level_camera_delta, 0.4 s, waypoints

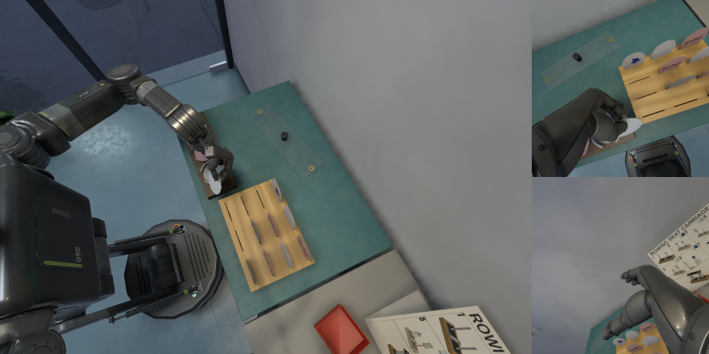R 35 413 -117, 4 13 99, 100 0 -4, 96, tips 15 -12 123, 21 106 124, 4 106 125, -13 107 122, -28 104 102. L -158 704 292, -24 85 -47, -78 -46 -43, 0, tips 15 -41 124, 24 -53 125, 6 -53 125, -9 -41 57, -21 -41 52. Base. Camera 840, -1 92 38, 100 1 0

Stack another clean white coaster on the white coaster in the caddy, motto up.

R500500500 L463503593496495526500t502485494i498507497m500506497r499498499l500500500 B500500500
